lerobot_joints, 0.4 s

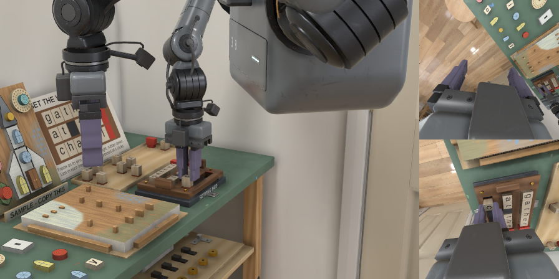R joints 31 111 -96 136 -28 -23 48, 104 -451 59, 0 0 -100, 78 -62 -1, 19. L joints 138 -7 -122 119 -35 26 -146, 317 -46 268, 0 0 -100, 0 -100 0, 94. Torso joints 592. Base. Camera 319 927 587, -18 -94 -31, -98 19 0
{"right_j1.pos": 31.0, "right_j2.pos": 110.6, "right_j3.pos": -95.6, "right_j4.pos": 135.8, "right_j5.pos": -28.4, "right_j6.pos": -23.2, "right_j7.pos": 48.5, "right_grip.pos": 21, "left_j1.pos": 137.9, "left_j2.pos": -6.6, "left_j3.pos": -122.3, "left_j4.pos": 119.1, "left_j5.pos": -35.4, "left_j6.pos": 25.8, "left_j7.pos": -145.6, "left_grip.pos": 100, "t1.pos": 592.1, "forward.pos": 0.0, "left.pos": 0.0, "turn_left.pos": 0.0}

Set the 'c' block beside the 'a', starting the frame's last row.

{"right_j1.pos": 30.7, "right_j2.pos": 108.5, "right_j3.pos": -96.0, "right_j4.pos": 134.7, "right_j5.pos": -27.9, "right_j6.pos": -24.2, "right_j7.pos": 48.7, "right_grip.pos": 0, "left_j1.pos": 137.9, "left_j2.pos": -6.6, "left_j3.pos": -122.3, "left_j4.pos": 119.1, "left_j5.pos": -35.4, "left_j6.pos": 25.8, "left_j7.pos": -145.6, "left_grip.pos": 100, "t1.pos": 592.1, "forward.pos": -0.1, "left.pos": 0.1, "turn_left.pos": 0.0}
